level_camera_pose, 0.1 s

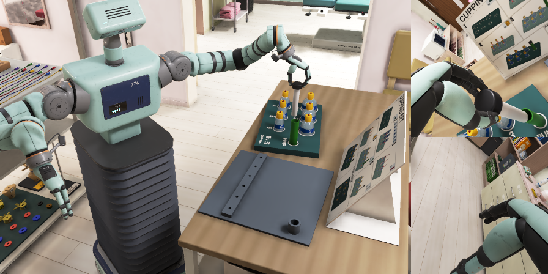R -404 693 792, 0 100 0, 59 0 -81, 81, tips 13 -10 103, 18 89 104, 3 90 105. L 325 635 1366, -2 100 1, -99 -2 12, 31, tips 13 -16 105, 21 -60 105, 5 -59 105. Base. Camera 925, -2 53 85, 100 3 0
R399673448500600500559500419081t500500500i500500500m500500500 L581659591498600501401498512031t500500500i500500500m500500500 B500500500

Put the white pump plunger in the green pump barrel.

L582660593498600501401498511016t502480495i499510498m500511497
